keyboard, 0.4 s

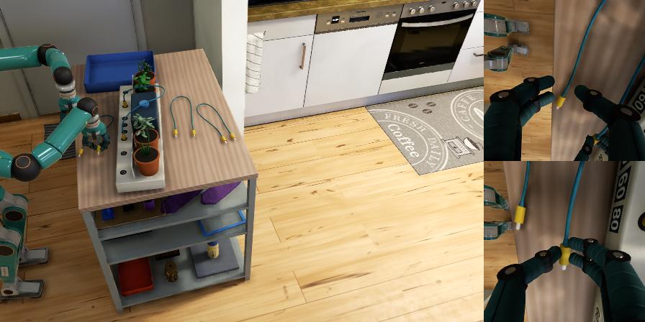R -549 1224 1322, -8 98 18, 96 3 29, 6, tips 0 -11 144, 12 12 146, -12 12 146. L -657 1204 1425, 0 100 -6, 95 2 31, 25, tips 0 22 145, 12 -20 147, -12 -20 146. Base. Camera 1293, 2 70 71, 100 -2 0

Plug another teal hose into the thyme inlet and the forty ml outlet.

R> d2 r1 s2 x6 L> d19 f3 s12 x1
